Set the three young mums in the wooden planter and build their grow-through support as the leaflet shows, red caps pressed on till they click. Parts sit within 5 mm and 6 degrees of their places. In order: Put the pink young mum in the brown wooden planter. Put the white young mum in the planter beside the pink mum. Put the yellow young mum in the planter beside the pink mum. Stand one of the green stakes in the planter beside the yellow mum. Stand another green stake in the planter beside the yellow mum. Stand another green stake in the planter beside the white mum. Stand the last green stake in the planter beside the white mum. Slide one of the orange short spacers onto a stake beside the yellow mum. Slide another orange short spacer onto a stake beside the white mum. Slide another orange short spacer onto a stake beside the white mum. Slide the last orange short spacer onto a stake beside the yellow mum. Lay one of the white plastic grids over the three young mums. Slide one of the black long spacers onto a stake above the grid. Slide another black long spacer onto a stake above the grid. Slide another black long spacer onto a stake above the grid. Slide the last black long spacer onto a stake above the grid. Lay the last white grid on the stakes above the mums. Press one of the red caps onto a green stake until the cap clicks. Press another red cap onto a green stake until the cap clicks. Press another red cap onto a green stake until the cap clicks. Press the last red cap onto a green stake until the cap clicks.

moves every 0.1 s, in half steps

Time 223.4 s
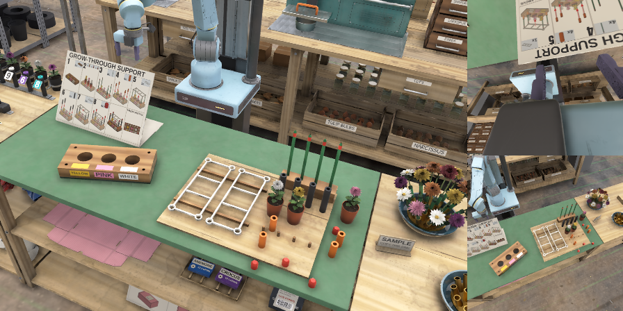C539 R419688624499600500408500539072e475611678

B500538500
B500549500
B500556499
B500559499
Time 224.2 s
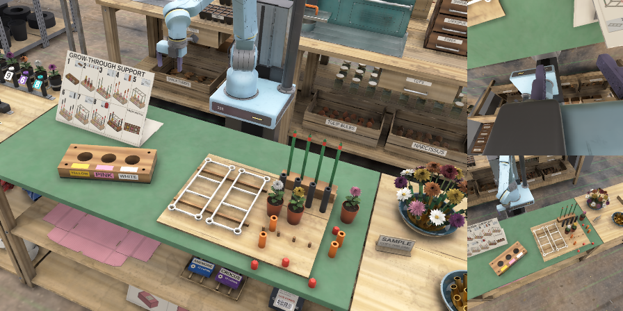C539 R462688606499600500408499540072e516611660

B500535500
B499524500
B499511500
hold
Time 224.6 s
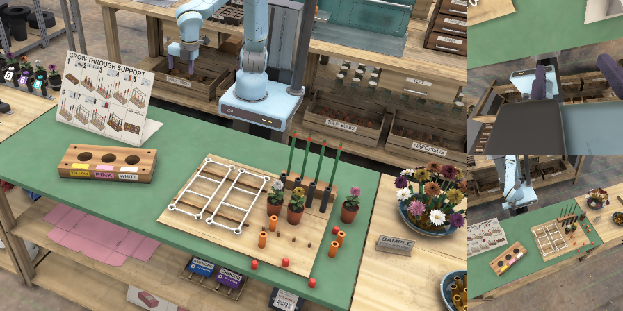C539 R470688603499600500408499540072e527611656

hold
hold
hold
hold
hold
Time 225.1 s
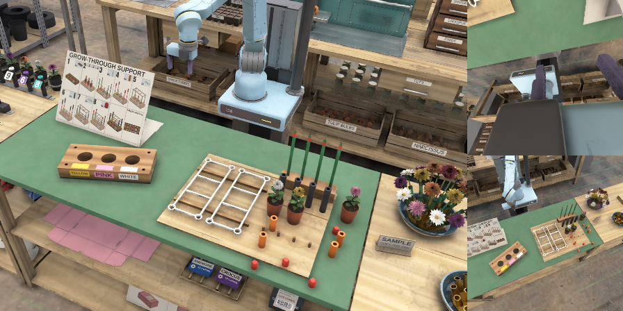C539 R469688603499600500408499540072e526611656

R509496506
R521492515500498500500
R543486528502494498500
R564482533504488499500
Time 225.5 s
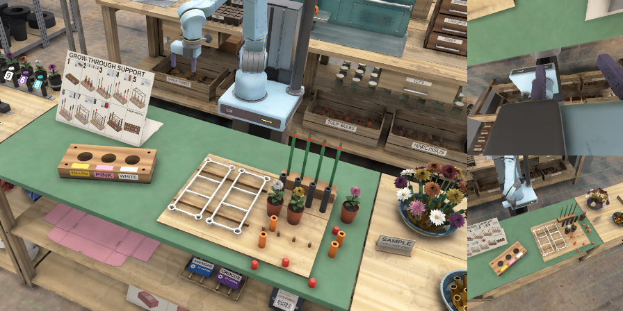C539 R474686606500600500407500538072e528610662

R582484527507478497500
R589488516511470496500
R584496503513466497500
R575500495513464497500
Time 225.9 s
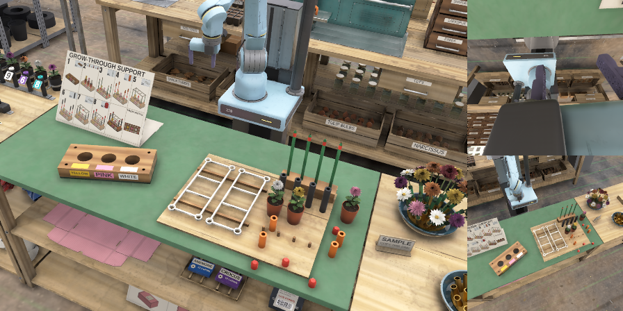C539 R492684610500600507402499518072e530608674

R570504491513464499500
R569506487513466499500
R570508483513466499500
R568508481512464501500
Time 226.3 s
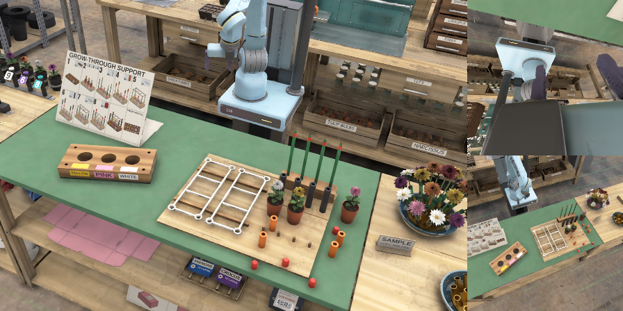C539 R508685607498599517400499492072e532608672

R565508478512466503500
R565508478512466503500
R565512476512466503500
R565512476512466503500
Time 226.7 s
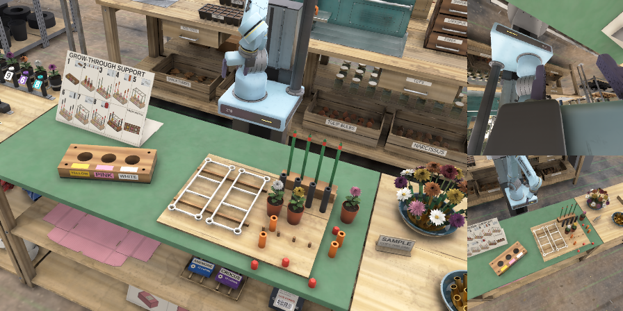C539 R522687602490597524406499466072e536609666

R565510474511466505500
R564512472509464504500
R562512471509466506500
R560512471511466507500
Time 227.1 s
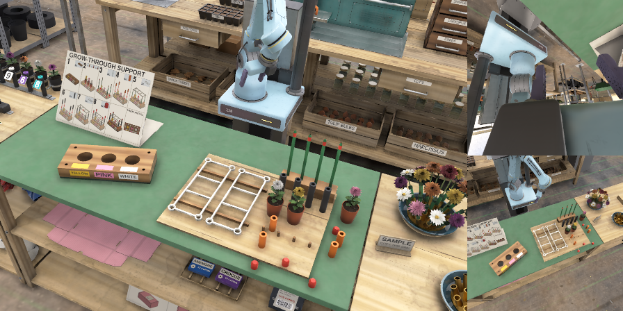C539 R536689596480594528418499442072e542611657

R562514469509466506500
R560514469508466508500e543516463
R560514469508466510500
R563514467508466510500
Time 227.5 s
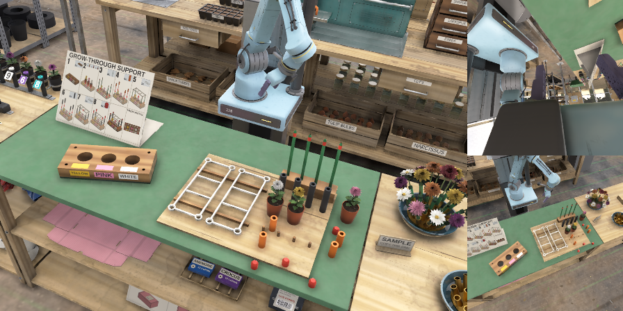C539 R549692589466590527436499423072e550615649

R559514466506464508500
R559514466506464510500
R559516466506466512500
R559518464504466511500
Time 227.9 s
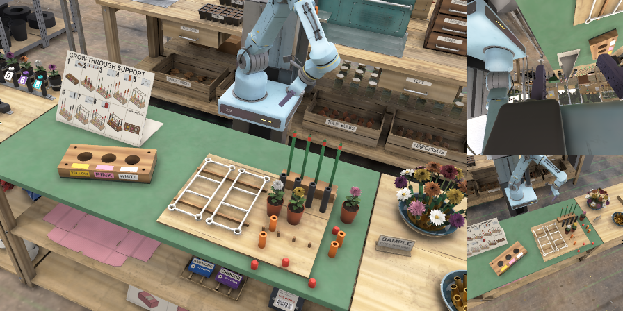C539 R563695581453586521459500409072e560620641

R558518462504466511500
R558518462504466511500
R558518460504466511500
R556518462502466511500
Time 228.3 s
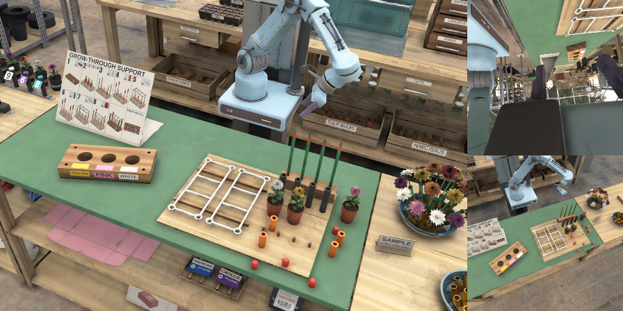C539 R576699573442581510484500401072e570627635

R556520460499466512500
R556520460499464512500
R557522458499464512500
R553524457497466512500
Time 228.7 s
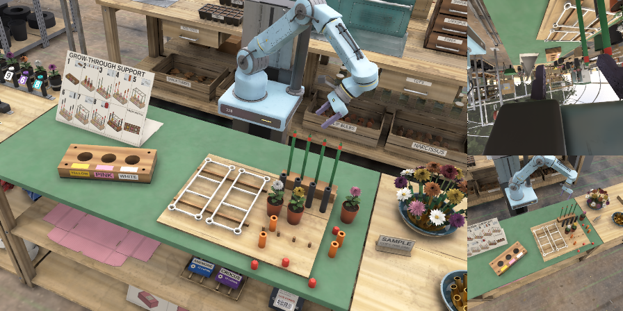C539 R588704564434575493510500401072e579635630

R553526455497466512500
R551526454497466512500
R550528452496466509500
R548532451496464509500
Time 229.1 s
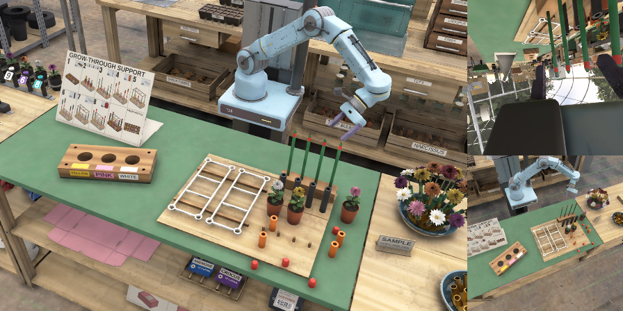C539 R599709554432569475535500406072e588643627

R545534449495464511500
R541536448493466511500
R537540447491464510500
R530542447492464508500
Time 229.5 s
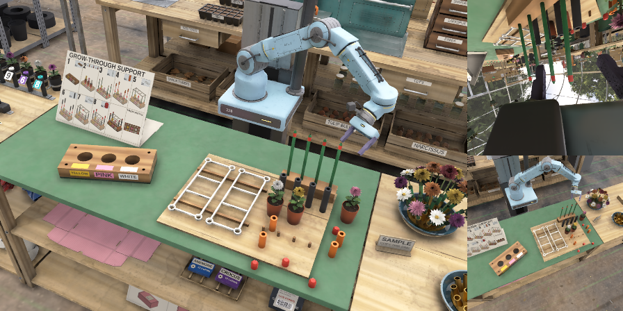C539 R609717543436562454559500419072e594652624

R527544447492464508500
R521548443490466508500
R516556440490466506500
R511564435490468506500
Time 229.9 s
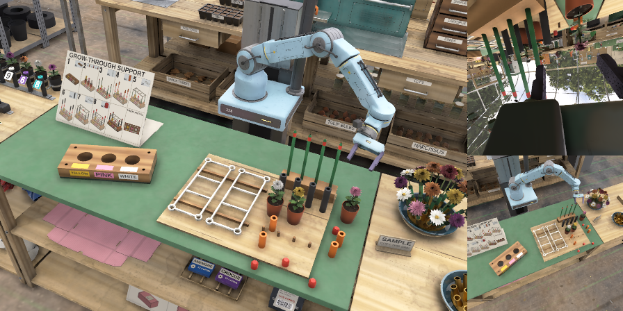C539 R614728530447554435578500437072e597660619

R505566435493474505500
R501564441495482503500
R496548454496490501500
R496530472
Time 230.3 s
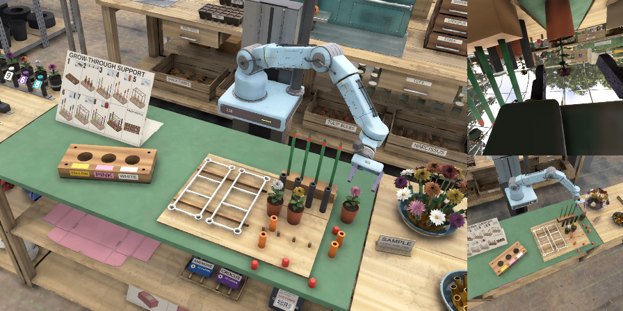C539 R615741518455550426586500449072e598672613

R497512487
R497504495
hold
hold
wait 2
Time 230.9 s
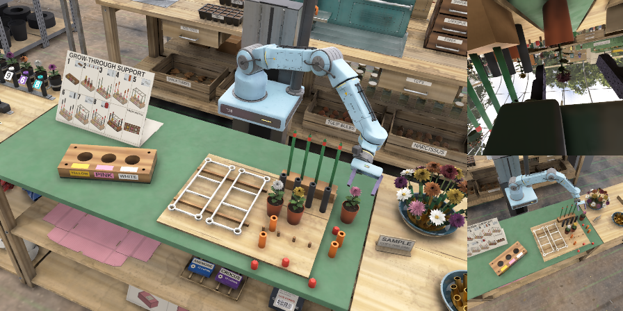C539 R614743516456550425586500449072e597674611

R494508490
R486516480
R475528466
R469532454
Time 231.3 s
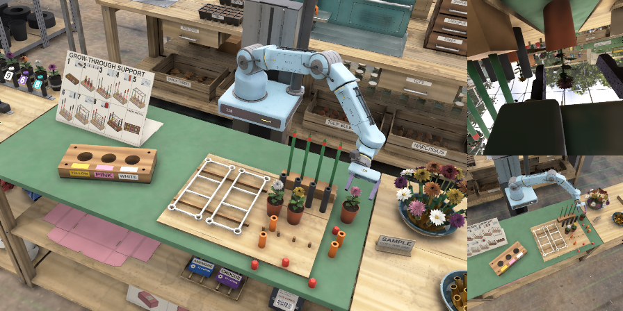C539 R611746512456550425586500449072e596677609

R468536450
R473530455
R485520468
R494512480
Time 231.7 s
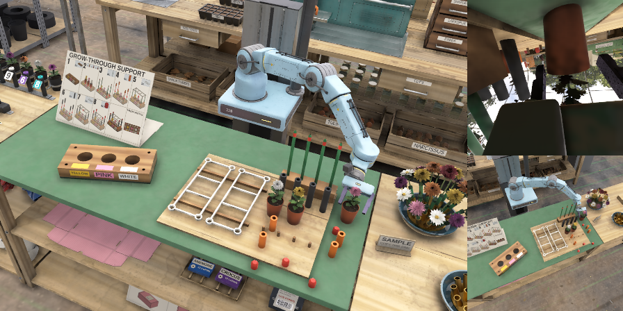C539 R606752503456550426586500449072e593687603

R498506491
hold
hold
R500500500500500500483
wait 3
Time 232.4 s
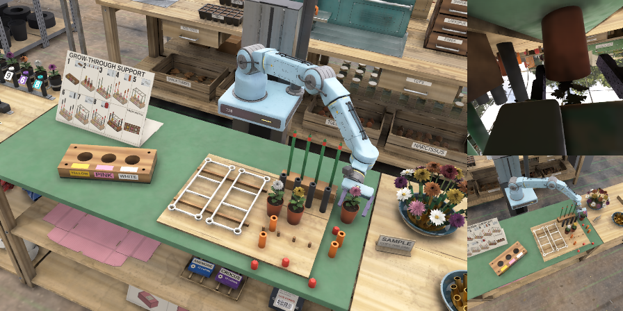C539 R605753502456550425586500449072e592688602

hold
hold
hold
hold
hold
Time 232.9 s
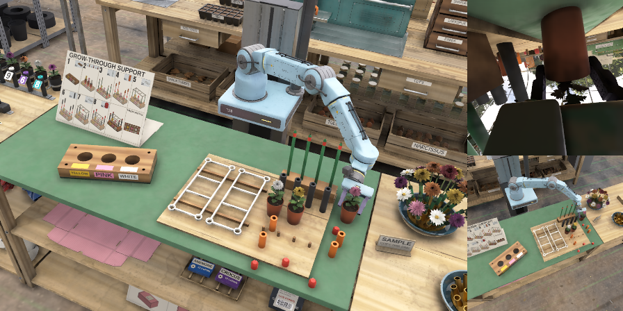C539 R605753502456550425586500449057e592688602

R500494500500500500497
R502488498
R502476498
R500472500
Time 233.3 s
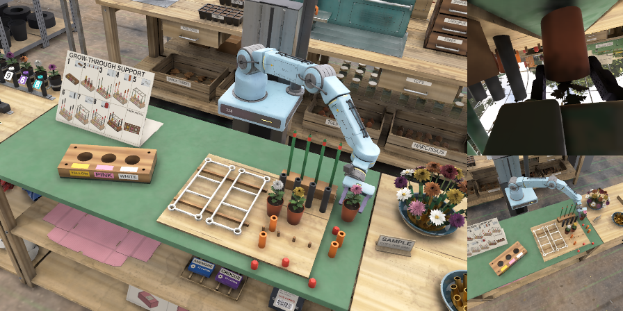C539 R606750502456550426586500449057e592687602

R500474500
R500484500
hold
R500496500
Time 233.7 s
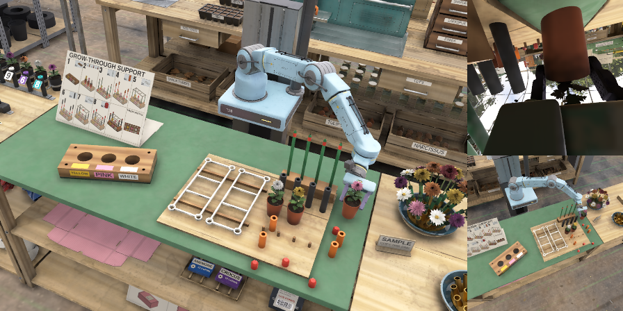C539 R606747502456550426586500449057e592684603

hold
hold
R500488500
R500470498
R501442496
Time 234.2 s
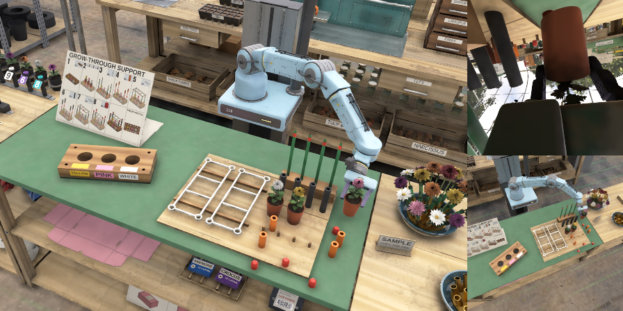C539 R606742501456550425586500449057e591682603

R501422496
R498404498
R494394499500502500500
R486388499500508498500
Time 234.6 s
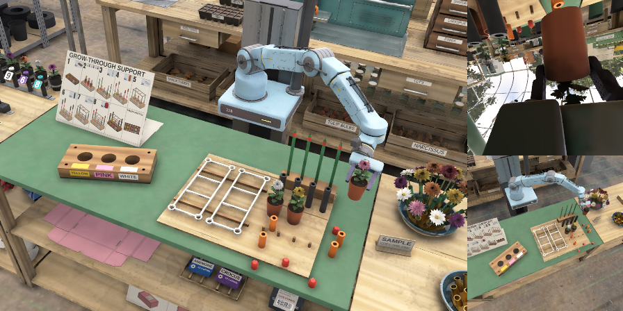C539 R605721501455550426585500448057e589672605

R477392503500512498500
R463398508502516498500
R449404515502520500500
R431416523502522498500
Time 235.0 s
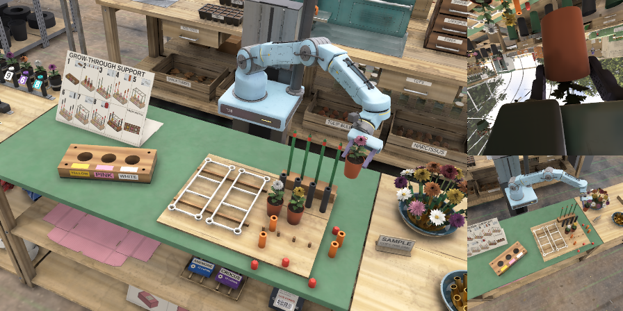C539 R596699503446551433578500437057e585663608

R417434530503522497500
R406452536503522497500
R399468536503522497500
R397482538503522497500
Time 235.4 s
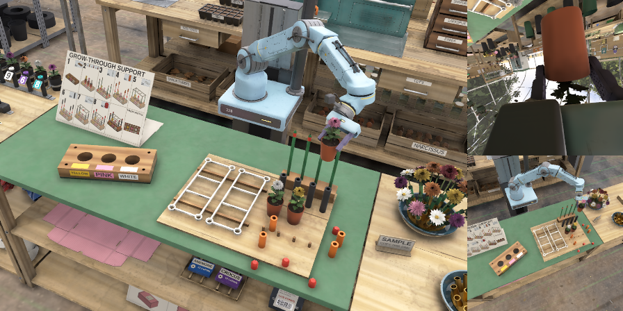C539 R575690511438554444567499426057e576649613

R394492541503520497500e448446521
R396500542505520497500
R394504541503522497500
R396510540503522497500
